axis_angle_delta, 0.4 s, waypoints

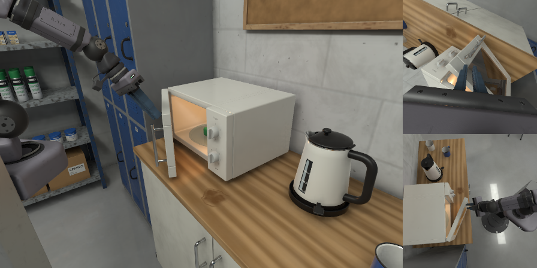R 306 -333 1149, 19 -52 -83, 55 76 -35, 15. Camera -439 -641 1437, 89 17 -42, 17 -98 -4

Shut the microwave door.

position: 2.4 -8.9 -0.1; rotation: -0.64 -0.76 0.09 9.7; gripper: 1.6
